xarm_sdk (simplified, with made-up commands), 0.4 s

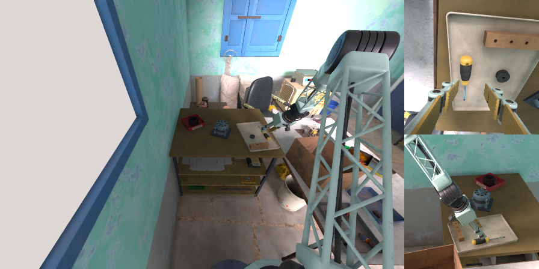R 986 -322 87, 48 16 -86, -12 99 12, 66. Base. Camera 63 211 837, 75 1 -66, 1 -100 0
arm.set_servo_cartesian([986.3, -322.4, 87.5, 172.3, 29.5, -176.7])
arm.set_gripper_position(316)
base.move(0.0, 0.0, 0.0)

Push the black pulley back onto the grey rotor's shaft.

arm.set_servo_cartesian([987.8, -286.3, 86.0, 174.9, 19.2, -179.1])
base.move(0.0, -0.2, 0.0)
